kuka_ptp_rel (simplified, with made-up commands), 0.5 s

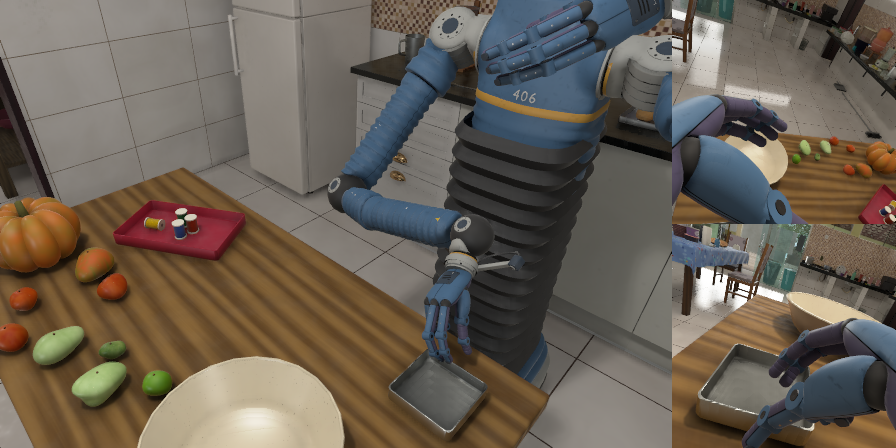R joints 40 15 -67 111 -10 -76 93, 649 184 59, 38 44 -82, 93 -20 32, 55, tips 13 4 143, 23 75 143, 6 75 142, -9 31 70. L joints 65 44 -21 119 79 -82 90, 626 172 604, 4 -87 -48, -99 -10 10, 116, tips 15 27 139, 23 -111 142, 6 -111 142, -11 -111 137. Torso joints 436. Camera 1244 427 745, -61 -56 -55, -67 74 0

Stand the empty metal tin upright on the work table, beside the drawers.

R: PTP_REL {A1 0.70, A2 2.68, A3 1.80, A4 10.10, A5 2.80, A6 -7.69, A7 -2.22}
R: GRIP(52.6)
R: SET_thumb({thumb_x 0.9, thumb_y 0.9, thumb_z 0.1})
L: PTP_REL {A1 -0.05, A2 0.02, A3 0.03, A4 0.00, A5 0.00, A6 0.02, A7 -0.02}
